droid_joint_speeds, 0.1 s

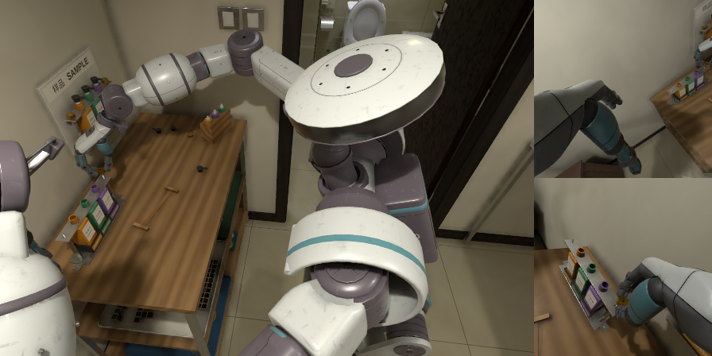R joints 124 45 -108 85 97 -40 4, 871 -190 993, 0 5 -100, 82 57 3, 17, tips 22 41 152, 33 79 154, 9 79 154. L joints 101 57 -30 121 73 -113 46, 607 308 1306, 0 0 -100, -100 0 0, 119, tips 21 14 152, 30 -130 154, 6 -130 154. Torso joints 452. Base. Camera 157 497 1761, 14 -70 -70, -98 -20 1

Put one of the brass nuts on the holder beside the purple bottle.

[-0.04, -0.01, -0.09, -0.04, 0.22, 0.14, -0.17, 0.99, 0.000, 0.000, 0.000, 0.000, 0.000, 0.000, 0.000, 0.000, 0.000, -0.07, 0.04, 0.01, 0.02, 0.00, 0.04, -0.01, 0.00, 0.000, 0.000, 0.000, 0.000, 0.000, 0.000, 0.000, 0.000, 0.000, 0.014, 0.000, 0.000, 0.00]
